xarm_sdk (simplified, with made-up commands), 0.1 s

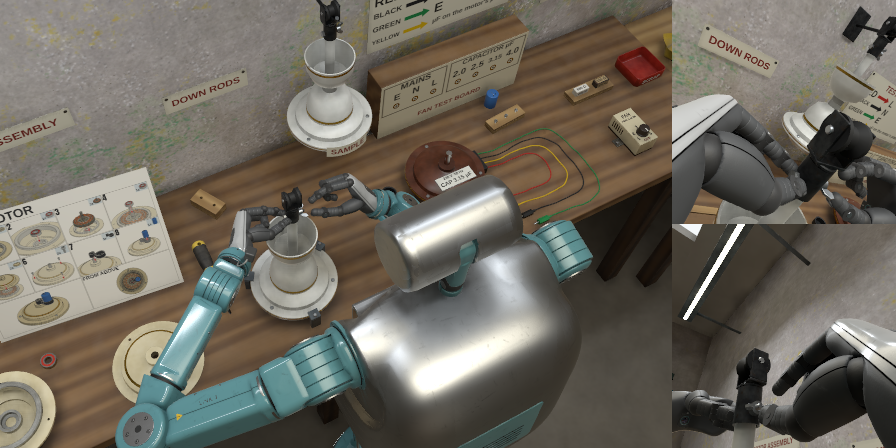R 409 64 1152, 4 100 3, 42 -4 91, 5, tips 15 32 124, 15 61 126, 6 44 74. L 411 139 1155, 5 -95 -31, -100 -6 0, 0, tips 15 -36 124, 16 -55 125, 7 -45 63. Base. Camera -373 444 2452, 47 -26 -84, -46 -89 1
right.set_servo_cartesian([408.6, 64.3, 1151.7, 88.2, -24.7, 178.4])
right.set_gripper_position(48)
right.move_thumb(15.4, 32.1, 124.4)
right.move_index(15.5, 61.5, 125.7)
right.move_middle(6.2, 43.6, 73.8)
left.set_servo_cartesian([410.6, 138.9, 1154.9, 179.1, -72.1, -85.8])
left.set_gripper_position(0)
left.move_thumb(14.9, -36.1, 123.8)
left.move_index(16.4, -55.3, 125.3)
left.move_middle(6.7, -44.9, 62.6)
base.move(0.0, 0.0, 0.0)

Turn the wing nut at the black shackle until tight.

right.set_servo_cartesian([408.3, 70.9, 1153.0, 88.0, -21.8, 178.6])
right.set_gripper_position(49)
right.move_thumb(15.6, 32.5, 124.8)
right.move_index(15.4, 61.5, 125.8)
right.move_middle(6.0, 43.9, 73.6)
left.set_servo_cartesian([410.1, 134.4, 1155.1, 179.1, -72.3, -85.9])
left.move_thumb(21.7, -65.1, 110.8)
left.move_index(22.1, -25.8, 109.2)
left.move_middle(6.6, -44.9, 62.4)
base.move(0.0, 0.1, 0.0)
